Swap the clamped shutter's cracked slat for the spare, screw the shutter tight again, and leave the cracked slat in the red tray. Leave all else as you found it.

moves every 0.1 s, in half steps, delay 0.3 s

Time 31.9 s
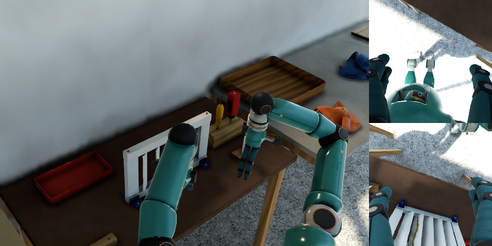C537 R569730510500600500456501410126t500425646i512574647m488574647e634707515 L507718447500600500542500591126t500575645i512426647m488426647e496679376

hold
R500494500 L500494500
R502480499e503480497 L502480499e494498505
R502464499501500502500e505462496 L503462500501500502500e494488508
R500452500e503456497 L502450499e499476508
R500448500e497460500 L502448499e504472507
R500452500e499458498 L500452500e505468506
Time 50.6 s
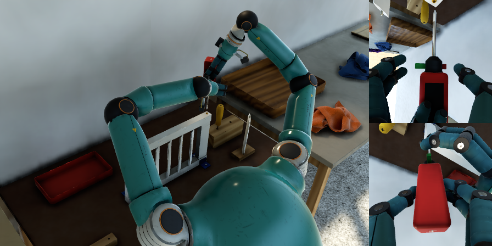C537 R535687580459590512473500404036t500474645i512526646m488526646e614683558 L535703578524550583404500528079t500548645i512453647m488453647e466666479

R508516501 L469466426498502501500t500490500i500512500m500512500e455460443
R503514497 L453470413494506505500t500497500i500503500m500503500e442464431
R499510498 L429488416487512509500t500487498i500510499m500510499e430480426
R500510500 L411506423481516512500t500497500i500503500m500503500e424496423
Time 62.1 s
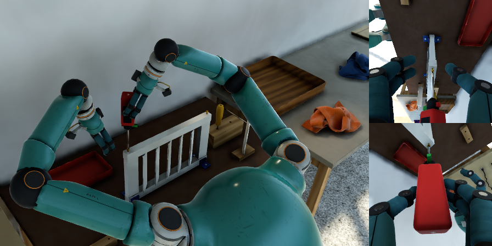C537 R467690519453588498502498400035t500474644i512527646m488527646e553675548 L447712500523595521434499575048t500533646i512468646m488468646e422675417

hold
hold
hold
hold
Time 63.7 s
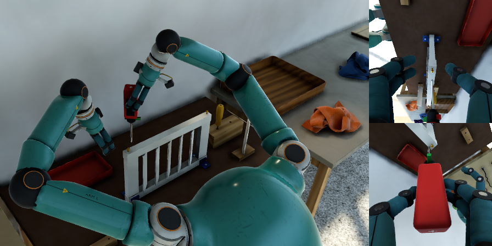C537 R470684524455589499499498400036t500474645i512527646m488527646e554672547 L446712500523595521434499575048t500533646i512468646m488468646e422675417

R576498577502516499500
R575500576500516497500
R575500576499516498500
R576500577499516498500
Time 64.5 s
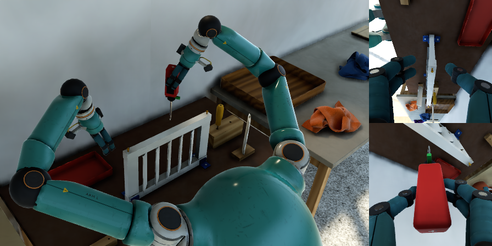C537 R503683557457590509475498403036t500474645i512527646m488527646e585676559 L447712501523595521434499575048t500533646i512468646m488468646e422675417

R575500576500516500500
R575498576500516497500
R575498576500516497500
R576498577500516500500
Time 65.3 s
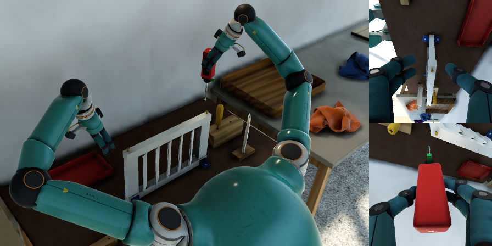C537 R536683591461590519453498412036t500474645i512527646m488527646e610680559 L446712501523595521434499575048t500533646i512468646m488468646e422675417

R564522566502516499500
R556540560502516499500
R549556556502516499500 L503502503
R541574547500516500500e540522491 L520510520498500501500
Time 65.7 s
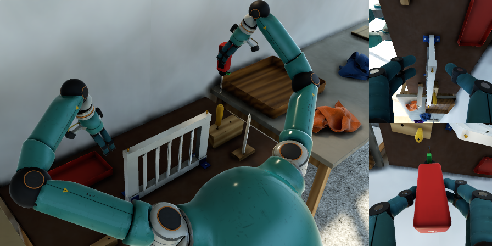C537 R551685607464590524442499418036t500474645i512527646m488527646e615681557 L446712501523595521434499575048t500533646i512468646m488468646e422675417

R535586543500518500500e540524491 L540518539495502504500
R534590542500518500500e538520488 L560528559494502508500
R533592540502514499500e532522491 L571534571494500508500e522486592
R526592530500512497500e524526494 L576536574492500507500
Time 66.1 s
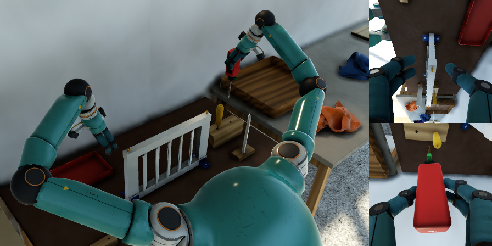C537 R562699619468590528433499426036t500474645i512527646m488527646e622685556 L449714504522595520434499575048t500533646i512468646m488468646e423674419

R516586518500508500500e523520493 L575532573494500508500
R508578509500504500500e520516493 L564532561494500508500
R503560503e513510494 L548526546
R499528498 L528510526498500501500
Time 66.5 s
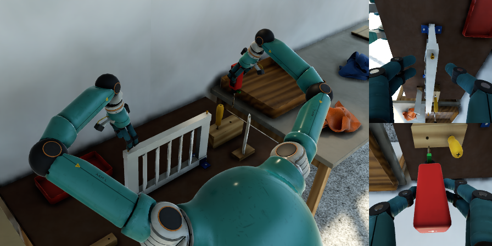C537 R568720627472591531425500433036t500474645i512527646m488527646e629691554 L465721519516598514435500576048t500533646i512468646m488468646e427671438

R500508497
hold
L499500498
hold
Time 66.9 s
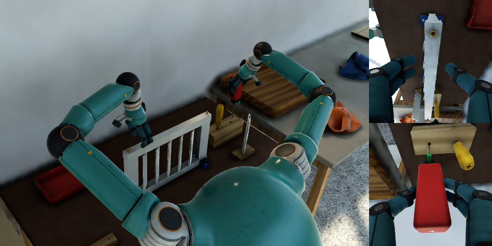C537 R569731628472591532425500434036t500474645i512527646m488527646e632693553 L474725527513599511435500576048t500533646i512468646m488468646e434671453

hold
L499500498
L499500496
hold
hold
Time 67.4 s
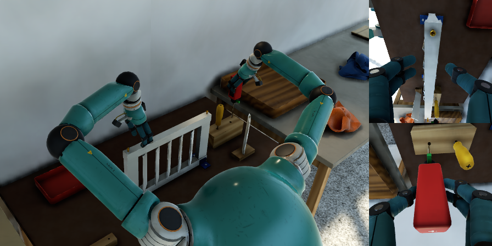C537 R569731628472591532425500434036t500474645i512527646m488527646e632693553 L473725527513598511435500576048t500533646i512468646m488468646e434671453

hold
R503512497502500506500
R506526498504500507500
R507534499502500506500
R503536500
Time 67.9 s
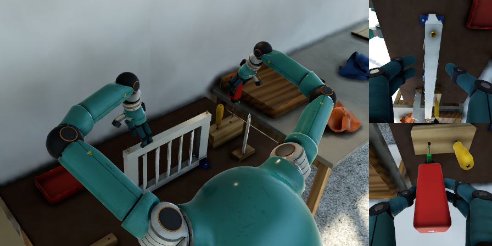C537 R569731628472591532425500434036t500474645i512527646m488527646e632693553 L473725527513598511435500576048t500533646i512468646m488468646e434671452

R499546498
R499552498
R503564497
R504580499
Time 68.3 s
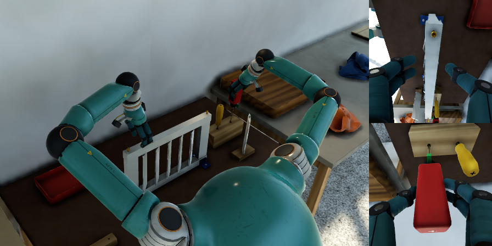C537 R569738628469589533425498434036t500474645i512527646m488527646e636694551 L473725527513598511435500576048t500533646i512468646m488468646e434671452

R504588502
R497524505
R499500496
R502496496
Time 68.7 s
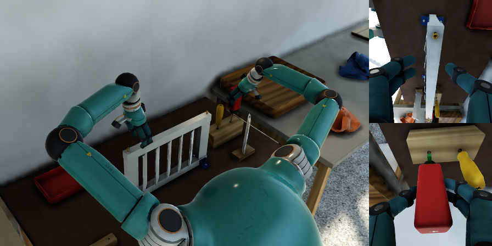C537 R570749627469589533425498434036t500475644i512527646m488527646e637696551 L473725526514598511435500576048t500533646i512468646m488468646e434671452

hold
hold
R500500500t500521492i500482495m500482495 L500500500
Rt500507498i500494499m500494499
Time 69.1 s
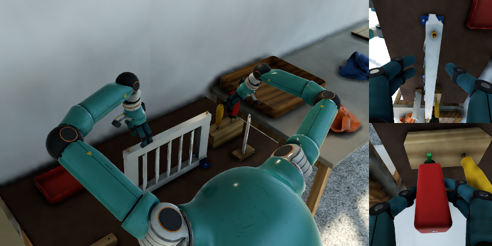C537 R569752627468589533425498434036t500474644i512527646m488527646e637697551 L473725526513598512435500576048t500533646i512468646m488468646e434671452

Rt500499500i500501500m500501500
Rt500498500i500502500m500502500
Rt500497500i500503500m500503500
Rt500497500i500504500m500504500
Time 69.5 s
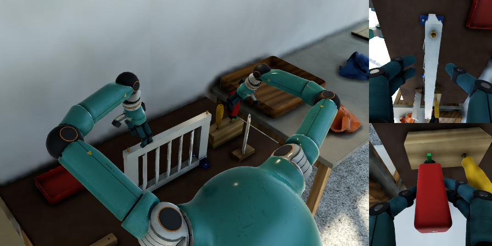C537 R569753627468589533425498434037t500474644i512528646m488528646e637697551 L473725527513598511435500576048t500533646i512468646m488468646e434671452

Rt500495500i500504500m500504500
Ri500502500
Rt500497501i500501500m500501500
hold
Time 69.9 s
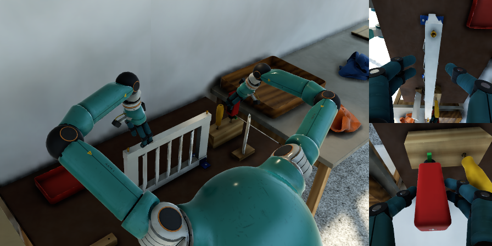C537 R569752628468589533425498434043t500470645i512531646m488531647e637697551 L473725527513598511435500576048t500533646i512468646m488468646e434671452

hold
Rt500499500
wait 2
R508476491t500501500m500499500
R518452481
R524430473
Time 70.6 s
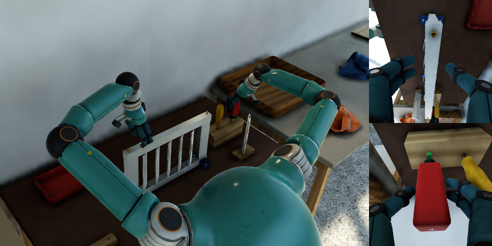C537 R569752627468589533425498434050t500466646i512533646m488533647e637697551 L473725527513598511435500576048t500533646i512468646m488468646e434671452

R523420466
R512422460499496498500
R497436454499488496500
R474456449499464493500
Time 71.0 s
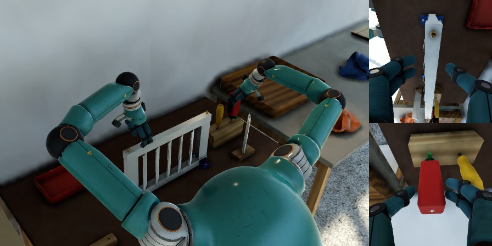C537 R573743624469589533425498434049t500466646i512533646m488532647e640693548 L473725527513598511435500576048t500533646i512468646m488468646e434671452

R454470442499440487500
R436484436500430484500
R422490433500428484500
R418494431500430484500e451514538
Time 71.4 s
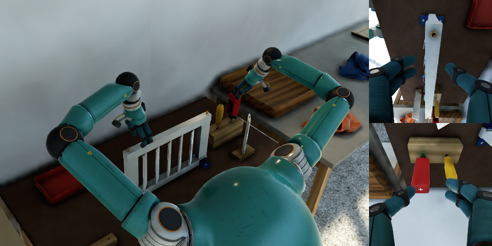C537 R572729614467590529434500425049t500466646i512533646m488532647e643688544 L473725527513598511435500576048t500533646i512468646m488468646e434671452

R418496431500430484500e442516540
R419494430498430486500e429518544
R419496430498430486500e419518542
R417496429500428484500e411510538
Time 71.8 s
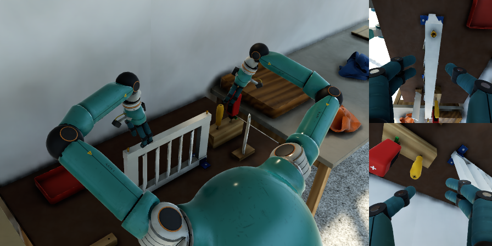C537 R556726599467594511482505402049t500466646i512533646m488532647e635691551 L473725527513598511435500576048t500533646i512468646m488468646e434671452

R419496432500430484500
R430494442499442487500
R448498456501456492500
R473498476499476496500
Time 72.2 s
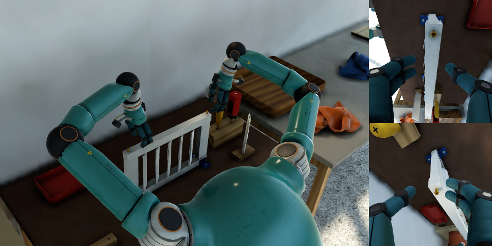C537 R539725583477597495536504407049t500466646i512533646m488532647e618694560 L473725527513598511435500576048t500533646i512468646m488468646e434671452

R492500491499492498500
hold
hold
R498522501t500504500i500496500m500496500 L498522501501498502500t500496500i500504500m500504500
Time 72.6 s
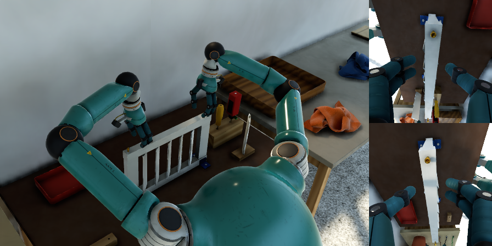C537 R527724573487598489565500424049t500466646i512533646m488532647e603695563 L473725527513598511435500576048t500533646i512468646m488468646e434671452

R497546503501500502500t500505500i500495500m500495500 L495546504t500495500
R497554503t500505500m500495500 L497556503t500495500i500504500m500504500
R500548503t500505500i500495500m500495500 L500548503t500495500i500504500m500504500
R501532502t500505500i500495500m500495500 L501532502t500495500i500504500m500504500
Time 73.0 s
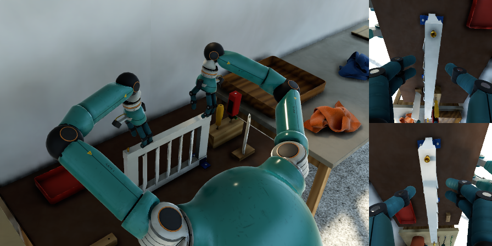C537 R527726573487598489566500425048t500467646i512532646m488532647e603695564 L473727527513598512434499575047t500533646i512469646m488469646e434672452

R500516500t500505500i500495500m500495500 L500516500t500495500i500504501m500504501
R500506500t500505500i500495500m500495500 L500506500t500495500i500504501m500504501
Rt500505500i500495500m500495500 Lt500495500i500505500m500505500
Rt500505500i500495500m500495500 Lt500495500i500506500m500506500
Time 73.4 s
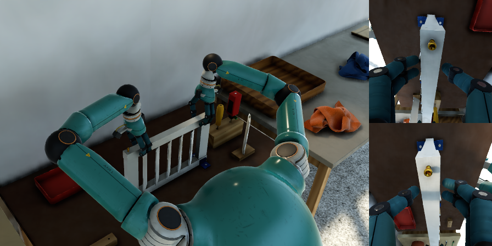C537 R527736573486598489566501425035t500473646i512526646m488526647e605700564 L473737527513598512434499575036t500527646i512474646m488474646e432676453

Rt500502500i500495500m500499500 Lt500495500i500506500m500506500
Rt500505498i500497499m500496499 Lt500495499i500504499m500504499
Rt500516494i500489496m500488496 Lt500484493i500512495m500512495
Rt500526488i500481493m500480492 Lt500474487i500520491m500519491
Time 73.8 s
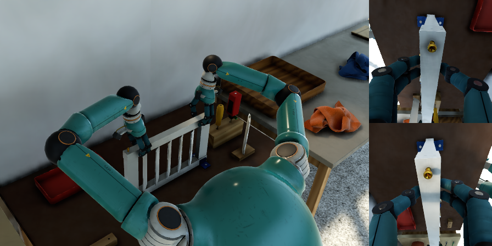C537 R527737573486598489566501425025t500479646i512521647m488521647e605700564 L473738527513598512434499575026t500521646i512479647m488479647e432676453

Rt500528486i500479491m500478491 Lt500472486i500522491m500522491
Rt500528486i500478491m500477490 Li500523491m500523491
R500496500t500527487m500477491 L500496500
R500492500 L500492500
R500488500 L500488500
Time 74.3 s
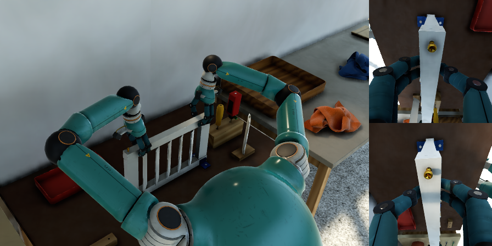C537 R527737573486598489566501425022t500481645i512520646m488520646e605700564 L473738527513598512434499575022t500519645i512480646m488480646e432676453

R500484500 L499484498
R500482500 L499482498
R500482500 L500482500
L500488500
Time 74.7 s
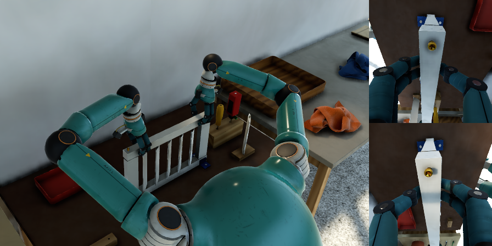C537 R527736573486598489566501425022t500481645i512520646m488520646e605700564 L473736527513598512434499575022t500519645i512480646m488480646e432676453

R500496500
hold
hold
R500486500 L500486500
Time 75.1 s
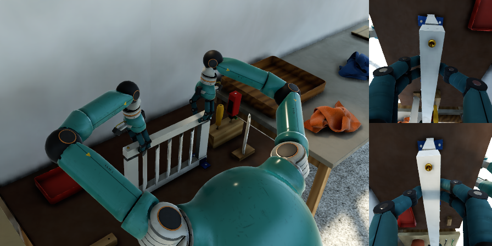C537 R527732573486598489566501425022t500481645i512520646m488520646e604698564 L473733527513598512434499575022t500519645i512480646m488480646e432674453

R502472499 L502472499
R505464493 L506464492
R514464482 L514464482
R535476458 L535476461
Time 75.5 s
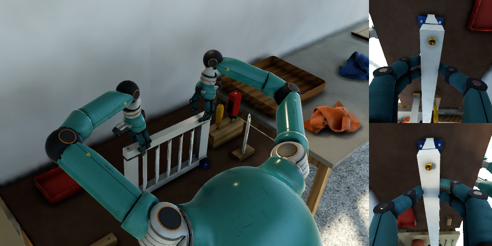C537 R527731573486598489566501425022t500481645i512520646m488520646e604698564 L473732527513598512434499575022t500519645i512480646m488480646e433674453

R555494436 L556494437
R561508427 L563510429e496482471
R557520434 L558520436
R545540445 L547540448
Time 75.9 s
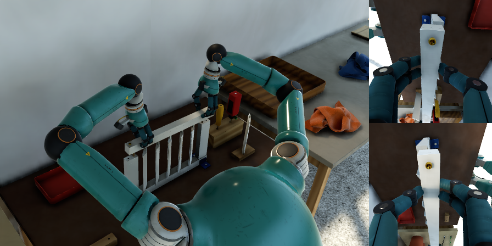C537 R530725569486598489566501425022t500481645i512520646m488520646e607695563 L477725523513598512434499575022t500519645i512480646m488480646e433671450

R534556460 L534556462
R519580476e535506485 L521580479
R508596491 L509598492
R500606497 L503608500
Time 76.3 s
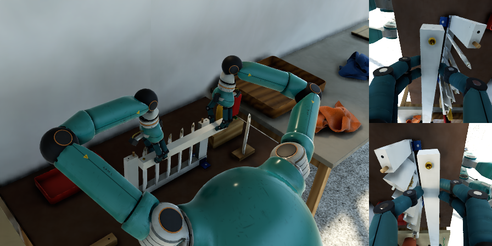C537 R543729555486598490566502425022t500481645i512520646m488520646e623694558 L489730509512598513434499575022t500519645i512480646m488480646e432668446

R499610498 L500608503e493548528
R499612498 L501610502e499546533
R498612501 L501612502
R498612501 L501612504
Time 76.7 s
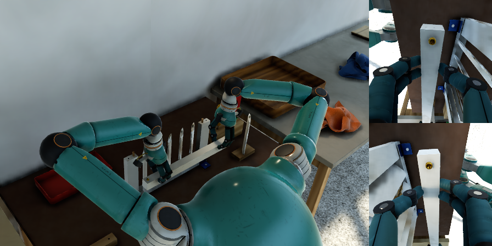C537 R545749552486598489566501425022t500481645i512520646m488520646e628698556 L492750506513598512434499575022t500519645i512480646m488480646e430676450

R497610500 L498608504
R497592500 L500590503
R497570500 L500568503e507540520
R497546500 L500544503
